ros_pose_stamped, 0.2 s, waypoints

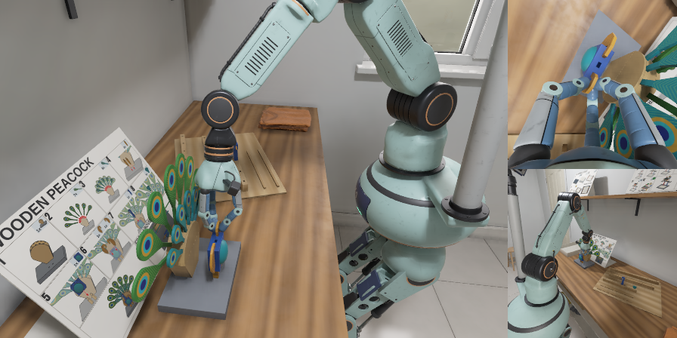R 444 298 131, 2 28 -96, 100 2 3, 0, tips 0 -13 146, 6 3 145, -5 3 146. Base. Camera 312 805 595, 9 -85 -52, -99 -11 2
pose: {position: {x: 0.4444, y: 0.2975, z: 0.1308}, orientation: {x: -0.691, y: -0.709, z: -0.109, w: 0.093}}
gripper: {position: 0.0003}
thumb: {thumb_x: 0.0000, thumb_y: -0.0128, thumb_z: 0.1458}
index: {index_x: 0.0058, index_y: 0.0027, index_z: 0.1455}
middle: {middle_x: -0.0046, middle_y: 0.0027, middle_z: 0.1458}
base: {forward: 0.0000, left: 0.0000, turn_left: 0.000}

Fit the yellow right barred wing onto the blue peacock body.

pose: {position: {x: 0.4448, y: 0.2966, z: 0.1328}, orientation: {x: -0.691, y: -0.709, z: -0.109, w: 0.092}}
gripper: {position: 0.0063}
thumb: {thumb_x: 0.0000, thumb_y: 0.0019, thumb_z: 0.1382}
index: {index_x: -0.0118, index_y: -0.0069, index_z: 0.1324}
middle: {middle_x: 0.0145, middle_y: -0.0082, middle_z: 0.1317}
